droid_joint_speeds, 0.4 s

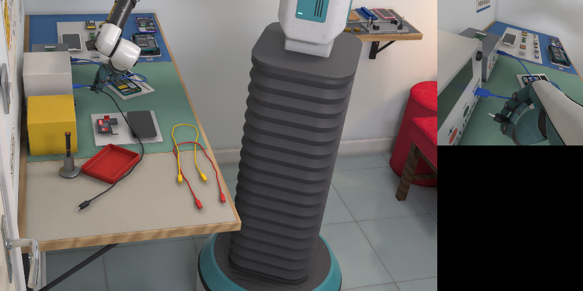R joints -28 84 90 -129 93 -7, 203 -616 71, 14 -38 -92, -93 -38 2, 5, tips 15 36 124, 24 56 125, 5 56 125, -10 42 56, -22 42 51. Torso joints 436. Base. Camera 1749 163 1020, -81 -19 -56, -28 96 8

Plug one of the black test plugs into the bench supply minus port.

[-0.04, -0.03, -0.12, -0.10, -0.25, -0.26, 1.00, 0.000, 0.000, 0.000, 0.000, 0.000, 0.000, 0.000, 0.000, 0.000, 0.000, 0.000, 0.000, 0.000, 0.000, 0.000, 0.000, 0.000, 0.000, 0.000]
